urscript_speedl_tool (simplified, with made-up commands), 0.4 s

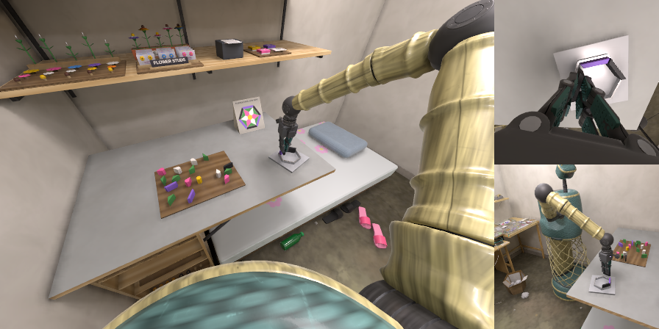R 199 555 707, 0 100 1, 97 0 23, 9. Base. Head -10 44. Camera 653, 0 70 72, 100 0 0

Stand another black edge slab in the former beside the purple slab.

speedl(in_tool([-0.001, 0.002, 0.008, 0.00, 0.00, 0.00]), a=5)
rq_move(240)
set_base([0.000, 0.000, 0.000])
set_head([0.00, 0.00])
